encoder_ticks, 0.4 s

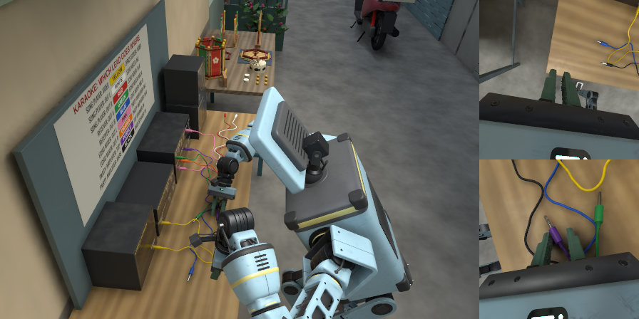R joints 127 57 -114 119 100 -36 -28, 470 -150 798, 12 61 -79, 98 -20 0, 27. L joints 144 70 -73 124 106 -108 58, 405 326 1058, 23 0 -97, 1 -100 0, 12. Torso joints 324. Base. Camera 312 960 1934, 5 -80 -60, -99 -10 4
3498,2702,755,3397,3189,1640,1732,27,3684,2842,1219,3462,3259,815,2706,12,324,0,0,2048

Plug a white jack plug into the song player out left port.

3533,2789,802,3407,3278,1548,1649,28,3684,2842,1219,3461,3259,815,2706,12,324,0,0,2048
